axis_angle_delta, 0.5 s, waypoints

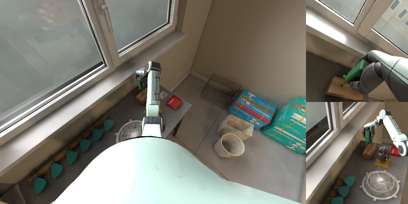R 769 -11 215, 0 2 -100, 89 45 1, 35, tips 20 28 149, 31 82 150, 9 83 150, -13 51 67. Base. Head -8 56. Camera 101 -9 935, 56 -7 -83, -13 -99 0

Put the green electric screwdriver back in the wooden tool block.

position: -0.1 0.0 -4.8; gripper: 2.1; thumb: 0.3 3.8 -1.3; index: -0.3 -2.0 -0.6; middle: -0.2 -1.9 -0.7; ring: 0.0 0.0 0.0
base: 0.0 0.0 0.0
head: -0.1 0.0
